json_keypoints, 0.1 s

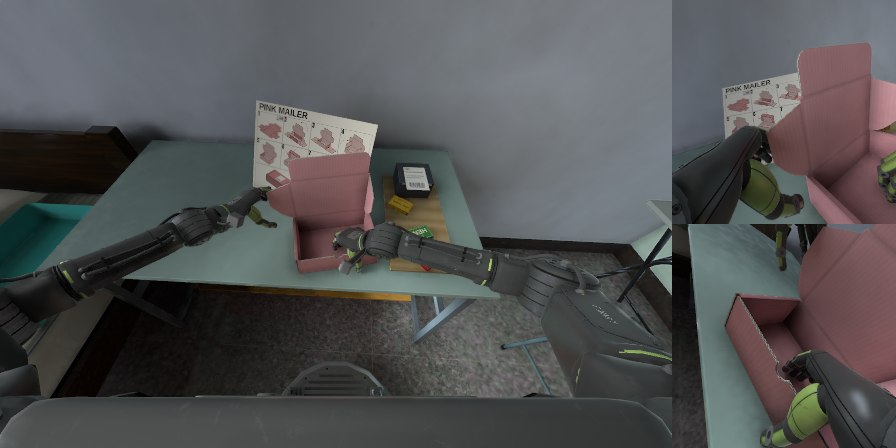R 454 -32 799, 0 0 -100, 78 62 -1, 85, tips 15 -3 125, 21 97 126, 4 97 125, -13 97 122, -27 97 106. L 540 174 908, 25 -53 -81, -93 11 -36, 60, tips 15 -9 125, 21 -84 125, 4 -84 125, -12 -85 121, -27 -87 110. Base. Head 0 53. Camera 98 1 1433, 61 0 -80, 0 -100 0
{"right": {"points": [454.2, -31.7, 919.0, 412.7, -64.9, 799.3, 494.6, 0.6, 798.7], "thumb": [14.8, -3.0, 124.6], "index": [21.3, 96.6, 125.9], "middle": [3.7, 97.0, 125.4], "ring": [-12.8, 96.8, 121.9], "little": [-27.4, 96.5, 106.3]}, "left": {"points": [510.4, 238.0, 1005.5, 503.0, 178.6, 894.0, 577.2, 169.5, 922.7], "thumb": [15.2, -9.2, 124.6], "index": [20.9, -84.3, 125.4], "middle": [4.3, -84.2, 125.5], "ring": [-12.2, -85.1, 121.4], "little": [-27.1, -86.7, 109.7]}, "base": [0.0, 0.0, 0.000], "head": [0.001, 0.918]}

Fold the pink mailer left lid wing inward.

{"right": {"points": [455.1, -31.9, 938.0, 413.7, -65.1, 818.3, 495.5, 0.2, 817.6], "thumb": [14.6, -2.8, 124.6], "middle": [3.7, 97.1, 125.4], "ring": [-12.8, 97.0, 121.9], "little": [-27.6, 97.9, 106.1]}, "left": {"points": [510.5, 238.0, 1005.6, 503.1, 178.6, 894.1, 577.4, 169.5, 922.8], "thumb": [15.3, -8.9, 124.6], "index": [20.9, -84.7, 125.3], "middle": [4.3, -84.0, 125.4], "ring": [-12.2, -85.0, 121.4], "little": [-27.2, -86.8, 109.7]}}
